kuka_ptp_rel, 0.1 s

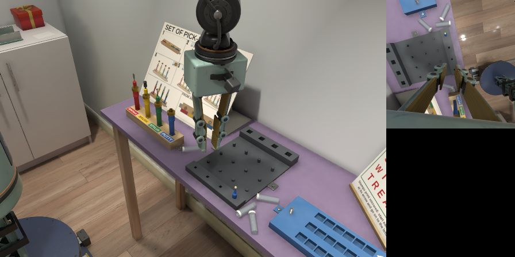R joints 47 39 109 1 33 64, 531 -522 131, 0 2 -100, -93 38 1, 26. Torso joints 146. Camera 74 -961 637, 54 59 -59, 74 -67 1

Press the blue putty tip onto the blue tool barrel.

PTP_REL {A1 1.28, A2 1.35, A3 -2.11, A4 0.01, A5 0.76, A6 -1.28}
